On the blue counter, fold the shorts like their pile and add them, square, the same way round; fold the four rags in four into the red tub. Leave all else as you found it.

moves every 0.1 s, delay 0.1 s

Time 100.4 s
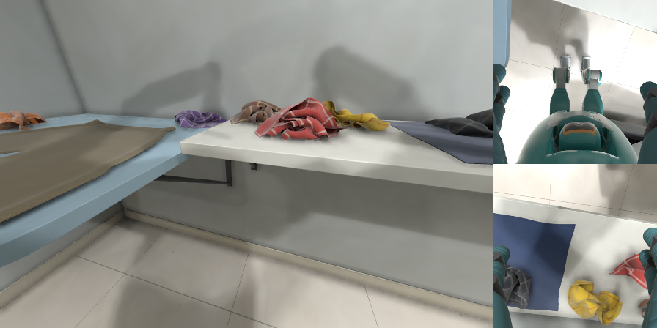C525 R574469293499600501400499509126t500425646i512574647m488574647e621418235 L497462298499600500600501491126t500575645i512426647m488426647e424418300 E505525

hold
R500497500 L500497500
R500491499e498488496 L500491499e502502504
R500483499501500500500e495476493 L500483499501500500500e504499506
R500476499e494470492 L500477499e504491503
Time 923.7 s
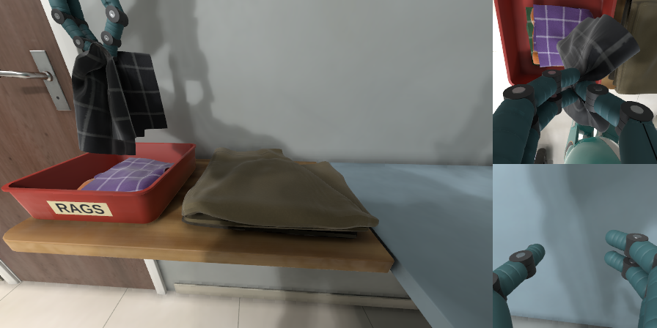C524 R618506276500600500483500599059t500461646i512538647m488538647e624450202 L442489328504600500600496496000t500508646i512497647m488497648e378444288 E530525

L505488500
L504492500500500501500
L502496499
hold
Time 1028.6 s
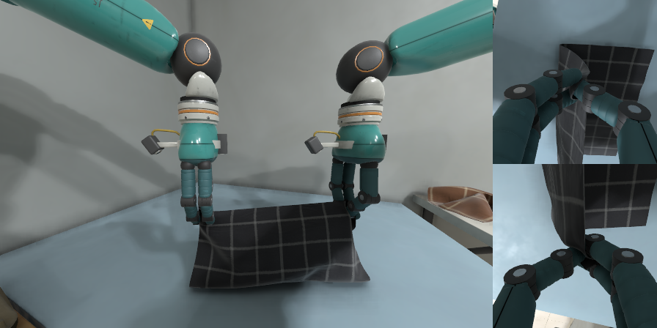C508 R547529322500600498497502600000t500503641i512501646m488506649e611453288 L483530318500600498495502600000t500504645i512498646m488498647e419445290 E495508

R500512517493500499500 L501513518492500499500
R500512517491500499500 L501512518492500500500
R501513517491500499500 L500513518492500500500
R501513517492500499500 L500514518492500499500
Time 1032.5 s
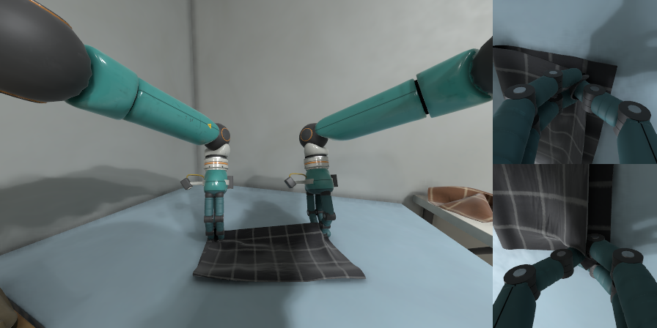C508 R547551345502595469498531595000t500503641i512501646m488506649e586474304 L483553342502595469495531595000t500505645i512498646m488498647e447477297 E495508

R500500501t500478504i500518500m500514498 L500500501501500500500t500515501i500483501m500484500
Rt500474506i500521502m500515499 Lt500518502i500481502m500483500
R500500501t500474506i500519502m500511500 L500500501t500511501i500488501m500489500
R500500501501500499500t500492502i500507501m500504500 L500500501t500504500i500496500m500496500
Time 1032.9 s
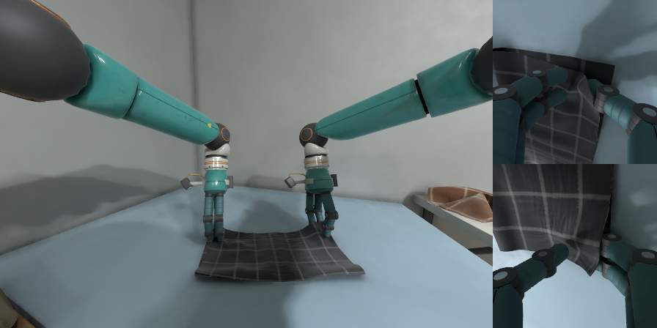C508 R547551346502595470498530595019t500481645i512517646m488518646e586474304 L483553342502595470495530595020t500519645i512482647m488482646e446477297 E495508

Rt500501500i500500501m500500501 L500500501t500499500
R500500501i500497500 L500500501501500500500
Li500501500m500501500
Rt500502500m500499500
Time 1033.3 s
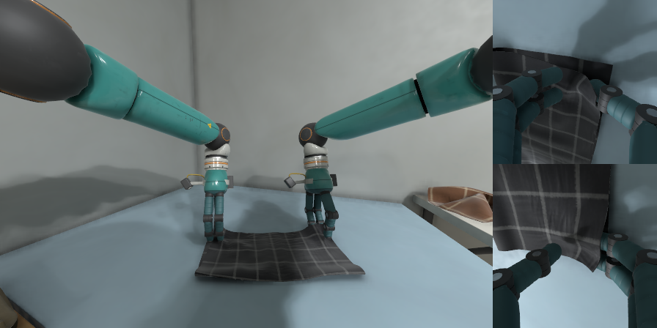C508 R547551346503596471498529596025t500479645i512520647m488520647e586474304 L483553343502596471495529595023t500520645i512480646m488480646e447477297 E495508

hold
hold
R500500505503499501500 L499499505503500500500
R500500509506499501500e503494500 L499499509506501500500
R499499510507500501500 L498499510507501500500
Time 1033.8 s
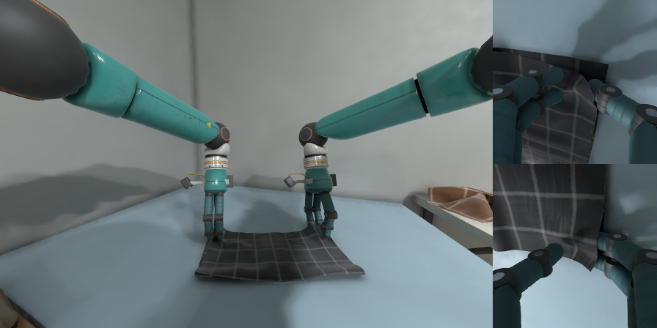C508 R547551348502596474497526596023t500480645i512520647m488520647e586474304 L483552344502596474496526596022t500520645i512481646m488481646e446476297 E495508

R499499510507500501500 L498500510507500500500
R500499510507500501500 L498499511507500500500
R500500510507500501500 L498500510507500500500
R500500510507500501500 L499500509507500500500
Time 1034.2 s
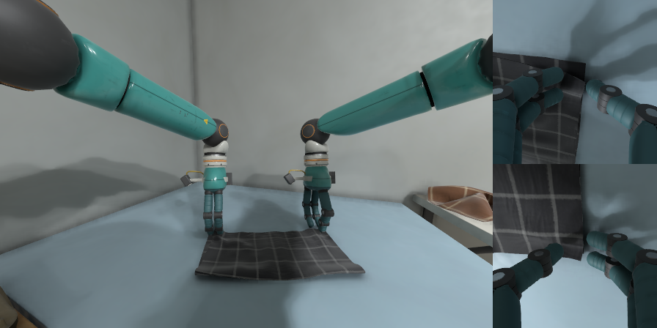C508 R547551352501599484497516599023t500480645i512520647m488520647e588471304 L482552349502599484496516599022t500520645i512481646m488481646e443474298 E495508

R500499509507500501500 L498500509506500501500
R499500505 L499500506504500501500
R500500502
hold
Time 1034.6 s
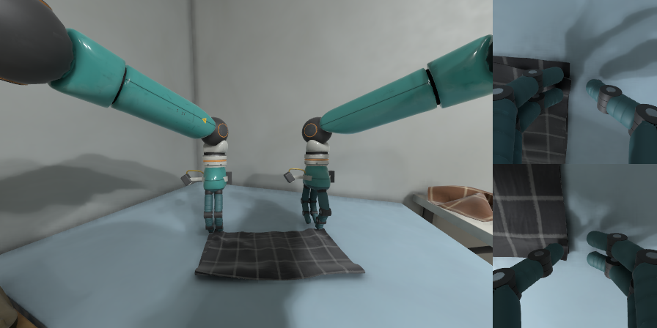C508 R547550356500600492497508600023t500480645i512520647m488520647e589470303 L482552352501600491496509600022t500520645i512481646m488481646e442472298 E495508

R500500500
R500499500t500496500i500504500m500504500 L500499500t500505500i500496500m500495500
R500496500501499500500t500487500i500512500m500512500 L500493500502501500500t500512500i500488500m500488500
R501492500502499500500t500481500i500518500m500518500 L500485500504503500500
R501487500504498500500t500485500 L501477500505505500500
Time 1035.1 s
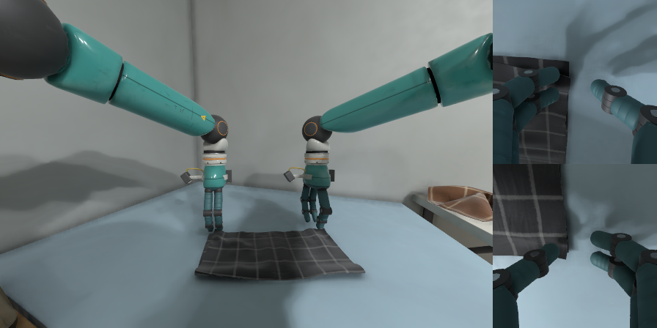C508 R547549356500600493496507600036t500473646i512526647m488526647e589470303 L481550352501600494498506600036t500527645i512474647m488474647e440471298 E495508

R501483500504497500500 L502474498506507500500
R502481501504497500500 L507478496504511500500
R503482500504497500500 L511485493501515500500
R506484497502495500500 L513489491500517500500
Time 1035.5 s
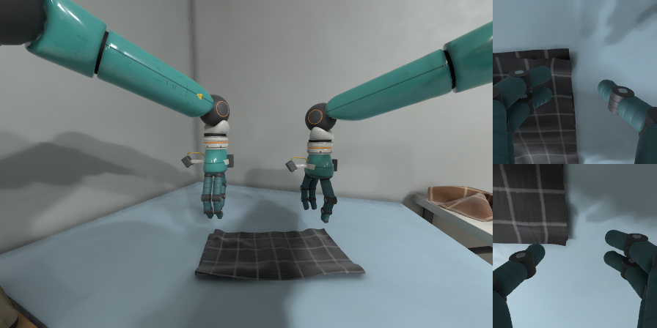C508 R548542356500600499492501600059t500461646i512537647m488537647e593465301 L484540351501600500512500599046t500532645i512469647m488469646e436462297 E495508

R509485495500493500500e509488494 L513489491500517500500e505490500
R510485494500492500500 L513489491500517500500
R510485494500491500500 L513489491500517500500
R510486494499491500500 L513489491500517500500
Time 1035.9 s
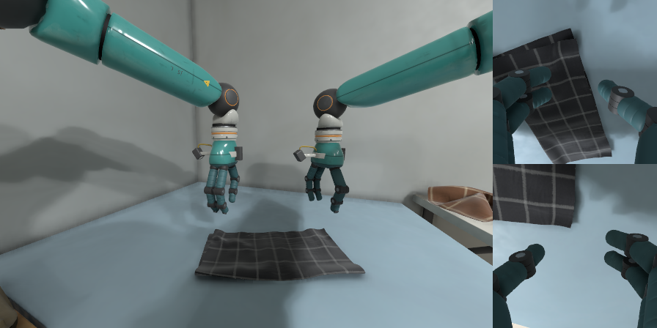C508 R552535354500600501481499598060t500461646i512538647m488538647e598460298 L489535347500600500537500593046t500532645i512469647m488469646e437458297 E495508

R510485494499492500500 L514489491500517500500
R510485494500492500500 L513488491500516500500
R510485494500492500500 L513489491500516500500
R511485494500492500500 L513491493500517500500
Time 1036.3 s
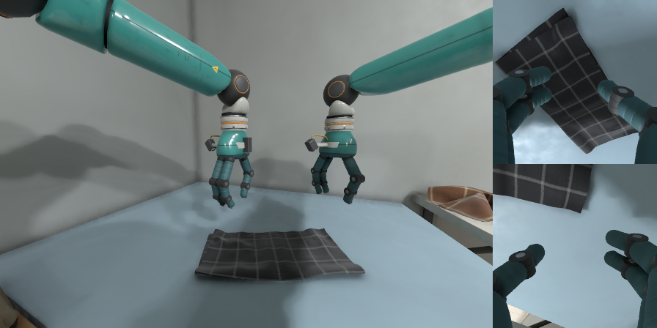C508 R556528351500600500469500595060t500461646i512538647m488538647e603457295 L495530343500600500560500580046t500532645i512469647m488469646e439456296 E495508

R511486494500492500500 L513494495500517500500
R510486494499492500500 L512496496500516500500
R511486494499491500500 L512496496500517500500
R511487493500491500500 L512495496500517500500
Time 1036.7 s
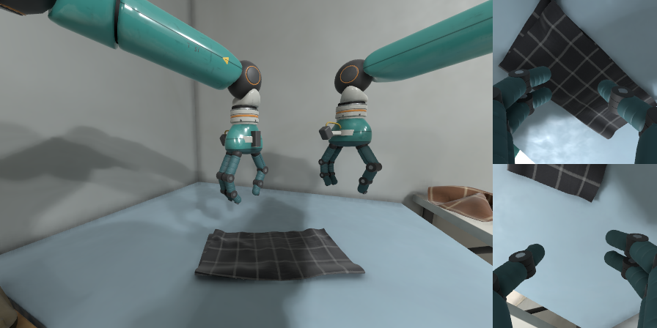C508 R561522348500600500457500590060t500461646i512538647m488538647e607455292 L501527341500600500578500562046t500532645i512469647m488469646e442455296 E495508

R511487492500492500500 L513496495500516500500
R511487492500492500500 L513496495501516500500
R511487492500491500500 L513495496501517500500
R511487492499491500500 L513495496500517500500
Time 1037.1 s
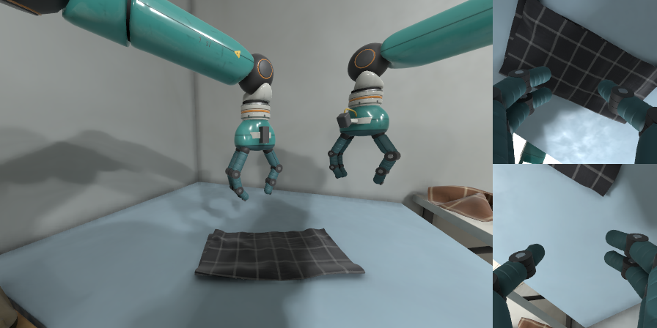C508 R566516345500600501445499584060t500461646i512538647m488538647e612452287 L506525339500600500592500540046t500532645i512469647m488469646e446455296 E495508

R512487493499492500500e508491491 L512496496500517500500
R512487493500492500500 L512496496500517500500
R510487492500491500500 L512496496500516500500
R508490494500493500500 L510497496500513500500
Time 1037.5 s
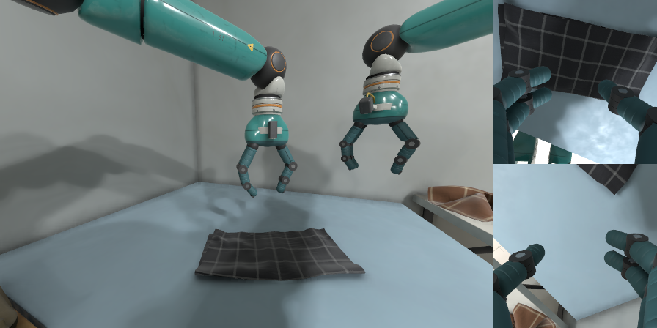C508 R571510341500600500434500575060t500461646i512538647m488538647e616449283 L512523337500600500599500514046t500532645i512469647m488469646e450455296 E495508

R506493496500495500500 L507498497500509500500
R503497498 L503499499500504500500
hold
R500500500 L500500500500500500500
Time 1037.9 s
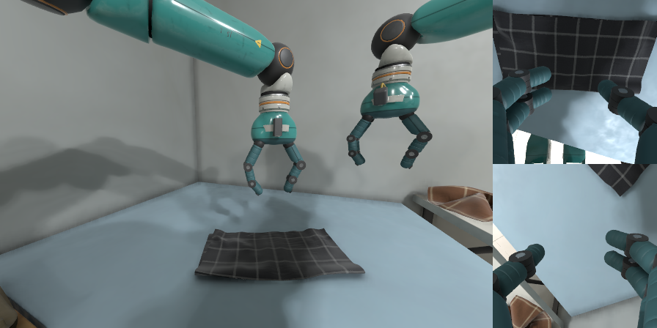C508 R573508340500600500430500571060t500461646i512538647m488538647e618448280 L515523336500600500600500503046t500532645i512469647m488469646e452455296 E495508

hold
L500501500t500502500i500498500m500498500
L500506499
L500512498t500502500
L500519497500501500500
L500524497
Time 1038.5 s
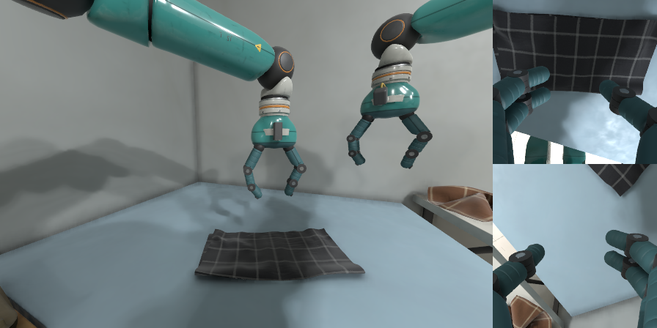C508 R573508340500600500430500571060t500461646i512538647m488538647e618448280 L515525336500600500600500503049t500533645i512467646m488468646e452456296 E495508

L500526496
L500526496500501500500
L500526496
L501526496
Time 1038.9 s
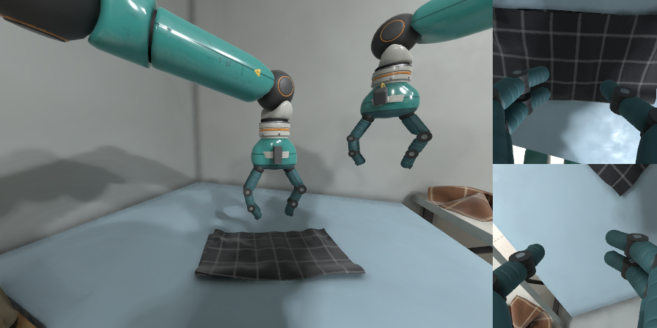C508 R573508340500600500430500571060t500461646i512538647m488538647e618448280 L515536334500600500600500502049t500534645i512467646m488467646e452462297 E495508

L500526497
L500526499
L500521500
L500514500e503505500
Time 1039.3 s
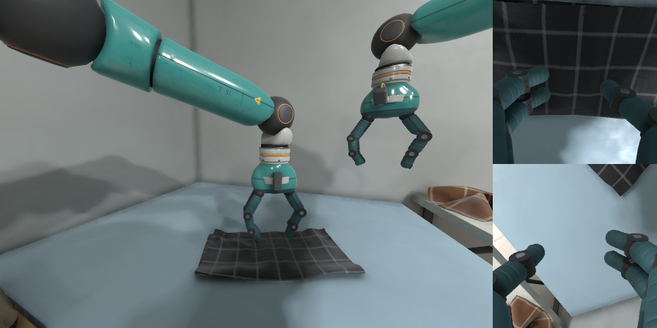C508 R573508340500600500430500571060t500461646i512538647m488538647e618448280 L515549333500600500600500501049t500534645i512467646m488467646e453470297 E495508

L500507501
hold
L500500500
hold
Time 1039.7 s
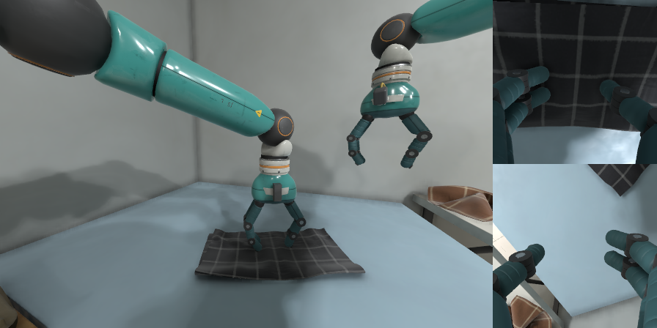C508 R573507340500600500430500571060t500461646i512538647m488538647e618448280 L515552333500600500600500501049t500534645i512467646m488467646e454470297 E495508

hold
L500502500
L500504500
L500505500
L500505500
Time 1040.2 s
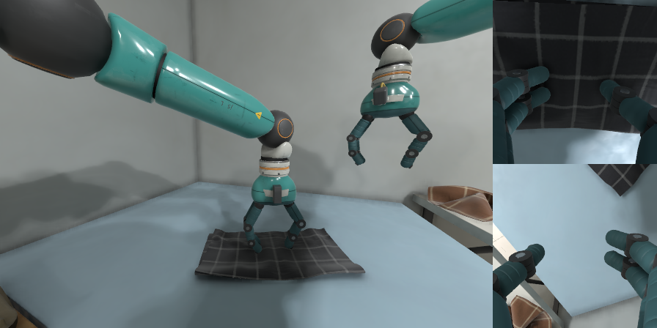C508 R573507340500600500430500571060t500461646i512538647m488538647e618448280 L515553333500600500600500501049t500534645i512467646m488467646e454470297 E495508

L500505500
L500505500
L500505499
L500505500
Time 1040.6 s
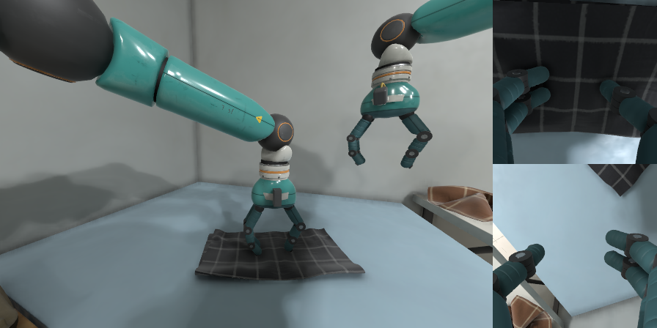C508 R573507340500600500430500571060t500461646i512538647m488538647e618448280 L515554333500600500600500501049t500534645i512467646m488467646e454471297 E495508

hold
Lm500499501
L500505500i500499501
hold
Lt500496500i500503501m500503501
Lt500488501i500511501m500511501
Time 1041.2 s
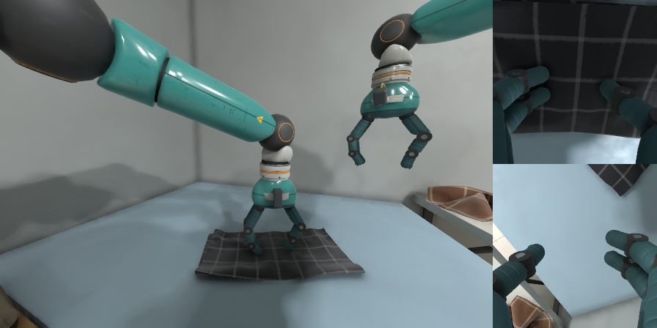C508 R573508340500600500430500571060t500461646i512538647m488538647e618448280 L515554334499600500600501501049t500533645i512467646m488468646e455471297 E495508

Lt500488500i500511500
L500504499t500490500i500512500m500512500
Lt500489496i500509498m500509498
Lt500478491i500517495m500517495
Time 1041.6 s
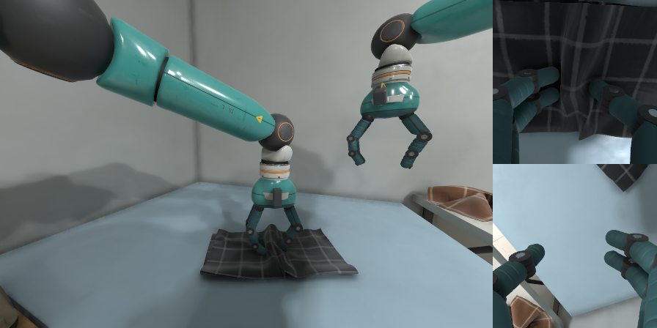C508 R573508340500600500430500571060t500461646i512538647m488538647e618448280 L515554333499600500600501501027t500522645i512478646m488478646e455471297 E495508

Lt500474488i500520493m500520493
L501503500t500483493i500514495m500514495
L501502500t500495500i500506499m500506499
L500503500t500500502i500502501m500502501
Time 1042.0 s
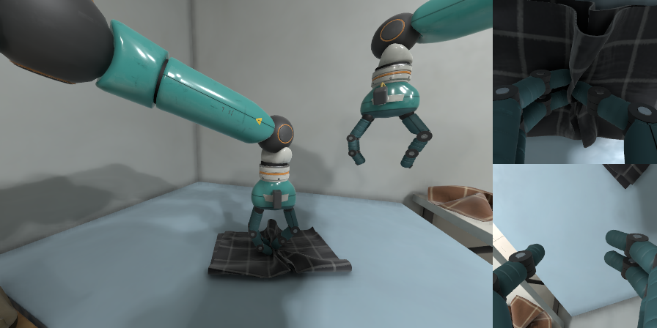C508 R573507340500600500430500571060t500461646i512538647m488538647e618448280 L515555333500600500600500501000t500505639i512490643m488489643e454472297 E495508

L500504500t500502503i500500501m500501501
Lt500503502i500499501m500500501
Lt500503503i500498502m500499502
Lt500504503m500498502
Lt500505503i500497502m500497502
Lm500498502
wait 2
Lt500498500i500502500m500502500
L500505500t500489495i500509497m500509497
L500504500t500480489i500517493m500517493
Lt500479488i500518492m500518492
hold
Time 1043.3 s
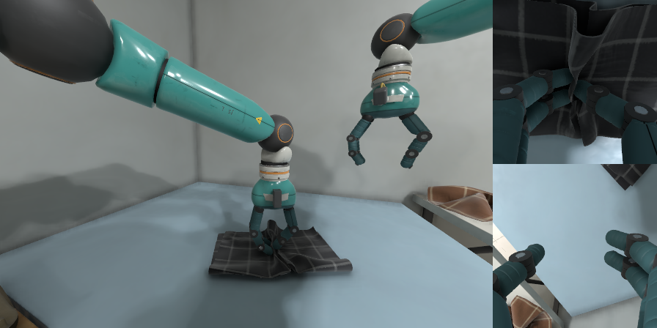C508 R573507340500600500430500571060t500461646i512538647m488538647e618448280 L515554333500600500600500501000t500506642i512491645m488491645e454472297 E495508

Lm500518492
Lt500479487
hold
hold
L500505500
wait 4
L500502500
hold
L499502500
L499501500
L499499500
L500498500
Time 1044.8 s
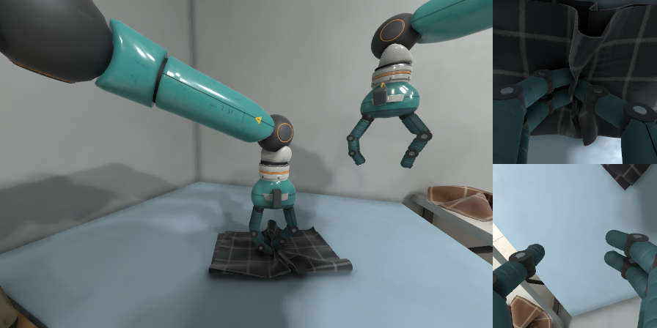C508 R573507340500600500430500571060t500461646i512538647m488538647e618448280 L515554333500600500600500501000t500506642i512491645m488491645e454472297 E495508

L500498500m500518491
hold
hold
hold
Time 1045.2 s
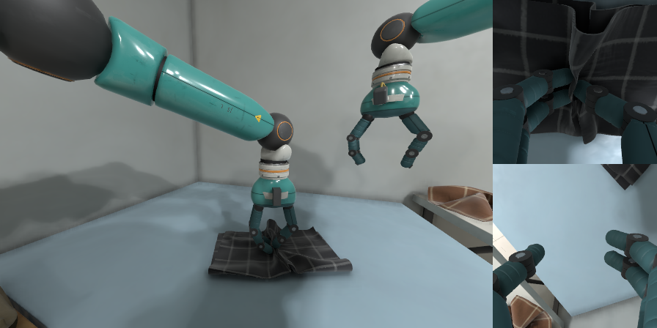C508 R573507340500600500430500571060t500461646i512538647m488538647e618448280 L515554333500600500600500501000t500506642i512491645m488491645e454471297 E495508

L500497500
L500495500
L500492499
L500490499
L500489500
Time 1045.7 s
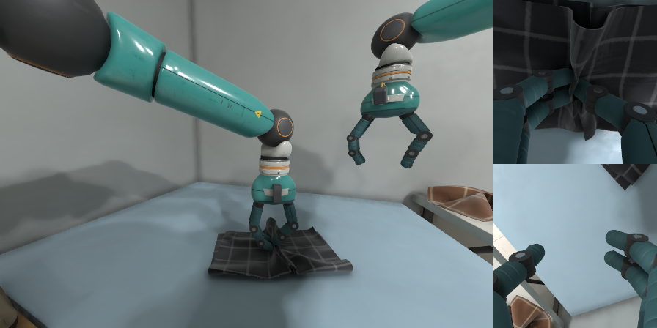C508 R573507340500600500430500571060t500461646i512538647m488538647e618448280 L515551333500600500600500501000t500506642i512491645m488491645e453470297 E495508

L500489501
L500489500
L500489500
L500489500
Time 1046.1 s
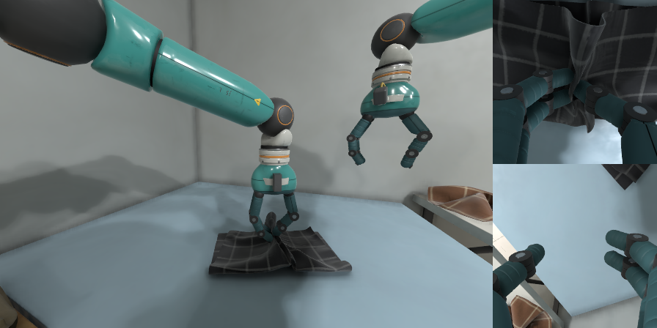C508 R573507340500600500430500571060t500461646i512538647m488538647e618448280 L515546333500600500600500501000t500506642i512491645m488491645e453467297 E495508

L500489500
L500491500
L500494500
hold
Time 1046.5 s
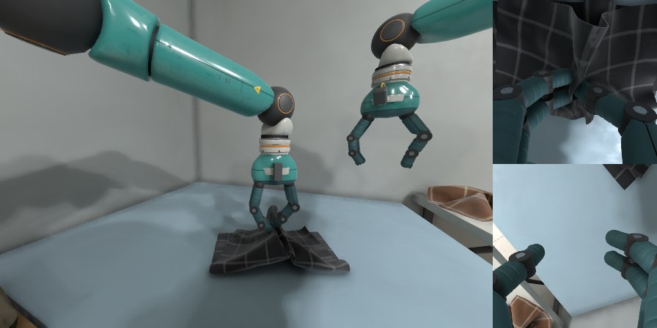C508 R573507340500600500430500571060t500461646i512538647m488538647e618448280 L515542333500600500600500501000t500506642i512491645m488491645e452464297 E495508

hold
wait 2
L500503500
L500505500
L500508500
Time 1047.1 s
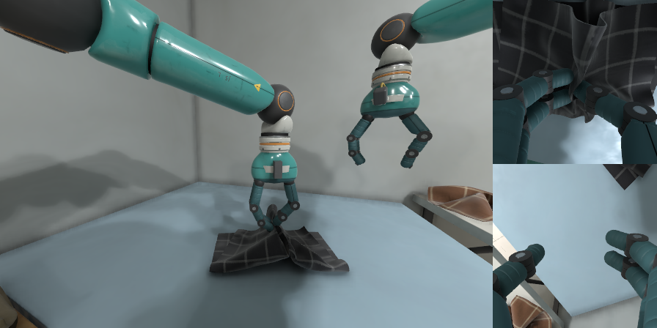C508 R573507340500600500430500571060t500461646i512538647m488538647e618448280 L515541333500600500600500501000t500506642i512491645m488491645e452464297 E495508

L500510500
L500511500
L500511500
L500511500
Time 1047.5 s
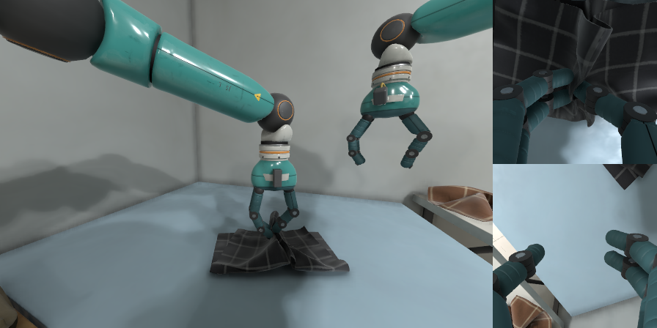C508 R573507340500600500430500571060t500461646i512538647m488538647e618448280 L515545333500600500600500501000t500506642i512491645m488491645e453466297 E495508

L500511500
L501511500
L501511500
L500509500
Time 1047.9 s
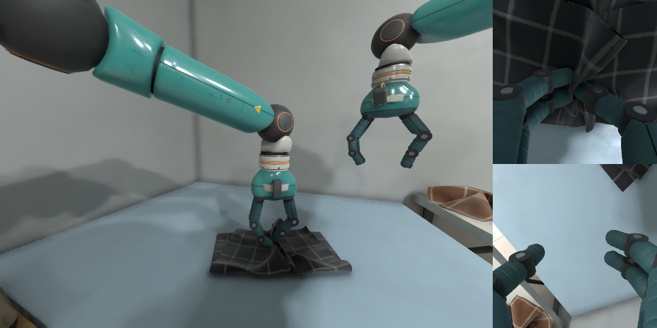C508 R573507340500600500430500571060t500461646i512538647m488538647e618448280 L515550333500600500600500501000t500506642i512491645m488491645e453469297 E495508

L499506500
hold
L500502500i500518491
L501501500500501500500
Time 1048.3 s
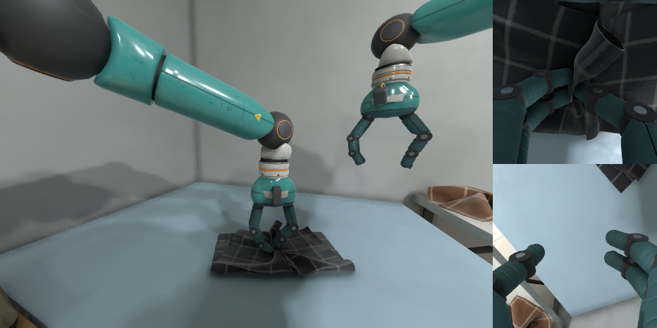C508 R573507340500600500430500571060t500461646i512538647m488538647e618448280 L515553333500600500600500501000t500506642i512491645m488491645e454471297 E495508

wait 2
Lt500480488i500518492m500518492
Lt500492495i500506497m500506497
Lt500517503i500484502m500485502
Lt500535503i500469502m500473502
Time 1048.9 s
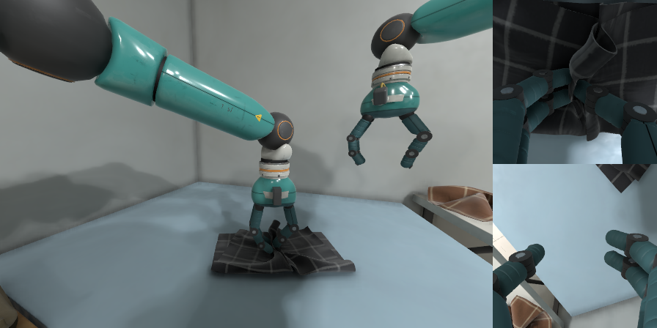C508 R573507340500600500430500571060t500461646i512538647m488538647e618448280 L515553333500600500600500500000t500506642i512491645m488491645e454471297 E495508

Lt500537503i500467502m500470502
Lt500524501i500478500m500477500
hold
Li500497500m500495500
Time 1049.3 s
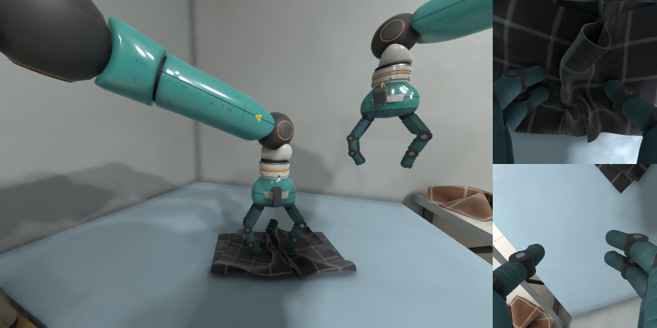C508 R573507340500600500430500571060t500461646i512538647m488538647e618448280 L515553333500600500600500500062t500540646i512461647m488463647e454471297 E495508

hold
hold
L500501500
L500502500
L500502500
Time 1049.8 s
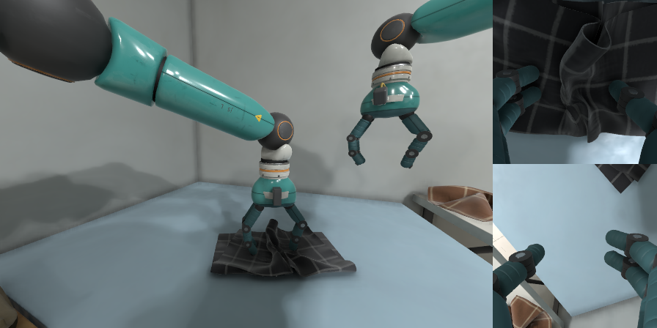C508 R573507340500600500430500571060t500461646i512538647m488538647e618448280 L515554333500600500600500500068t500543646i512458647m488458647e454471297 E495508

L500502500
hold
Li500501500
hold
hold
hold
hold
Lm500500499
hold
hold
hold
Li500501500m500500501
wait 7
Lt500508500i500491500m500490500
L500502500t500517500i500480499m500479499
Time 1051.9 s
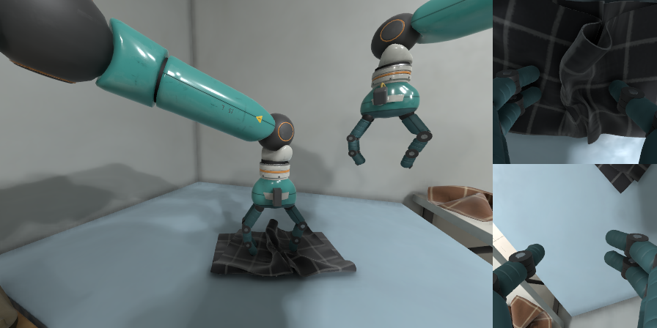C508 R573507340500600500430500571060t500461646i512538647m488538647e618448280 L515554333499600500600501500068t500543646i512458647m488458647e454472297 E495508

Lt500524500i500469498m500467498
Lt500525499i500464495m500463494
Lt500516500i500471494m500471493
Lt500509499i500492499m500486496
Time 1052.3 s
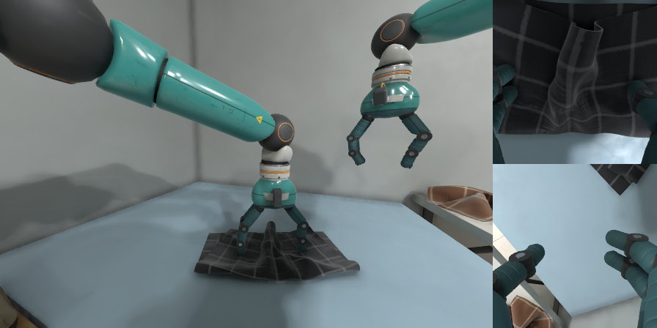C508 R573508340500600500430500571060t500461646i512538647m488538647e618448280 L515554333500600500600500500122t500566646i512428646m488427646e454472297 E495508

L500501500t500505499i500507503m500505503
Li500511505m500513506
L500502500t500503499i500507503m500512505
L500502500t500501499i500505502
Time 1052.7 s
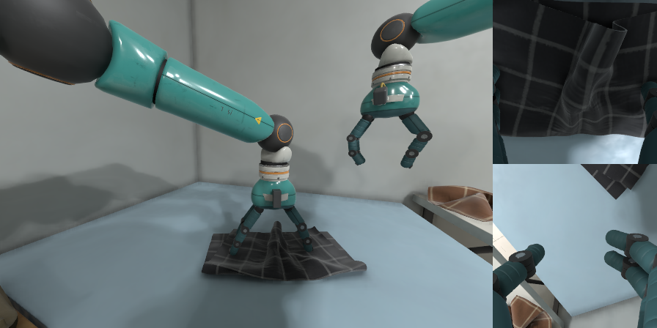C508 R573507340500600500430500571060t500461646i512538647m488538647e618448280 L515554333500600500600500500126t500577645i512422645m488420645e454472297 E495508

Lt500499500i500505501m500505501
Lt500498501i500505502m500505502
Lt500498501i500505502m500505502
Lt500497501m500505502
hold
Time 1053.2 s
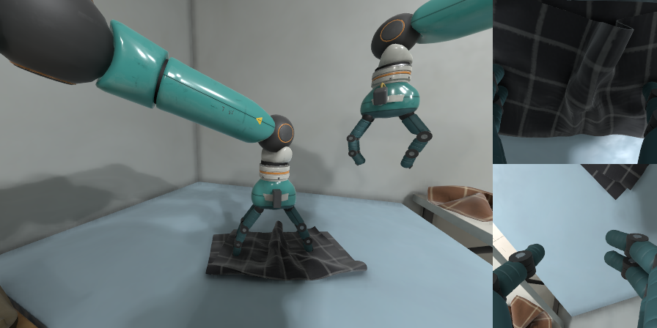C508 R573507340500600500430500571060t500461646i512538647m488538647e618448280 L515554333499600500600501500126t500576645i512425646m488424646e454472297 E495508

Li500505502m500505502
Lt500498501m500505502
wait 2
L501502500i500504501
hold
L500501500
hold
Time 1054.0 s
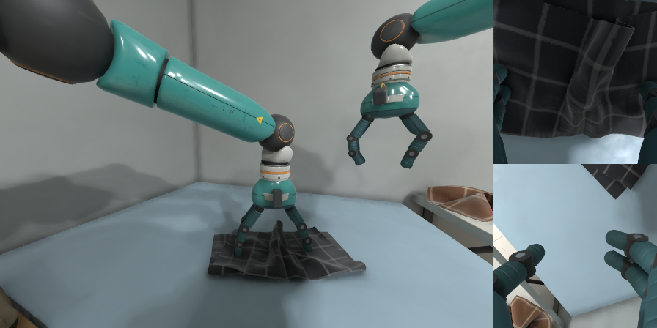C508 R573507340500600500430500571060t500461646i512538647m488538647e618448280 L515554333499600500600501500126t500575646i512427647m488426647e454472297 E495508

L501502500m500504501
Li500501501
Lm500503501
L500502500
Lt500501500i500501500m500502501
hold
Li500500499
Li500499500m500501501
hold
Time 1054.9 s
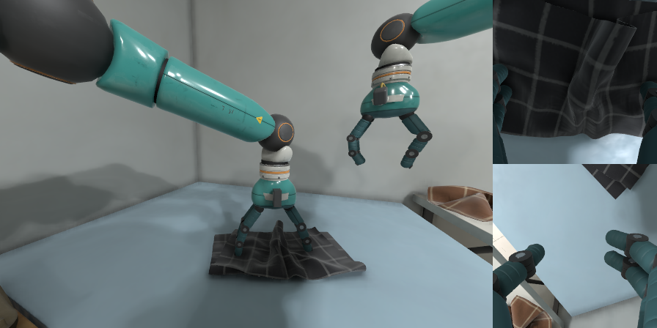C508 R573507340500600500430500571060t500461646i512538647m488538647e618448280 L515554333499600500600501500126t500575646i512427647m488427647e454472297 E495508

hold
Lm500501500
L500499500
L500497501i500499500
L500495502500499499500
L501493502500499499500m500498500
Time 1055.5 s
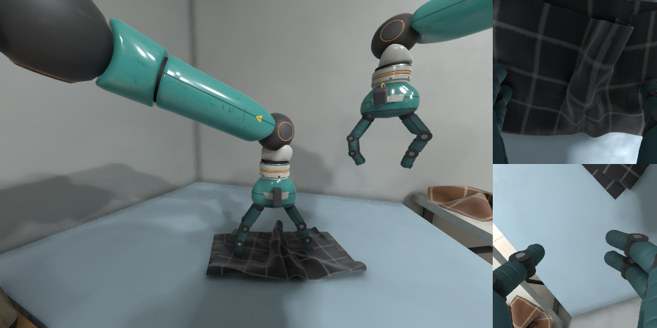C508 R573508340500600500430500571060t500461646i512538647m488538647e618448280 L515554333499600500600501500126t500575646i512426647m488428647e454471297 E495508

L501494501
L500497500
hold
hold
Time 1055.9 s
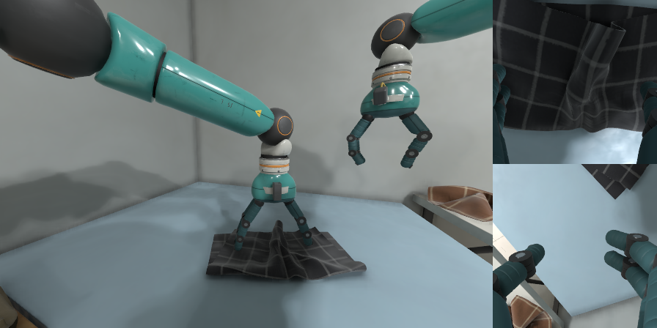C508 R573507340500600500430500571060t500461646i512538647m488538647e618448280 L515551334500600500600500501126t500575646i512426647m488426647e454470297 E495508

L501500501t500496500i500505500m500505500
L501500502t500488500i500512500m500512500
L501500502m500511499
L501500502t500490499i500510499m500509499
